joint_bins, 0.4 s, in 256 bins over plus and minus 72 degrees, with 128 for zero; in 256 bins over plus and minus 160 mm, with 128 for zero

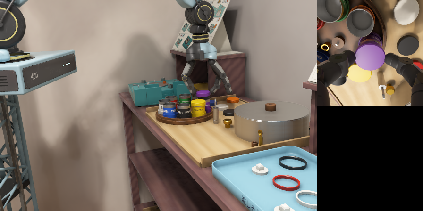R joints -34 41 -2 105 2 33 25, 610 353 111, 1 0 -100, 99 10 1, 48, tips 0 -37 176, 30 95 176, 0 35 178, -30 94 176. Torso joints 563. Camera 700 -925 402, -20 95 -26, 98 18 -7

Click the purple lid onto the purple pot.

128 131 128 128 128 125 128 55 128 128 128 128 128 128 128 128 128 128 128 128 128
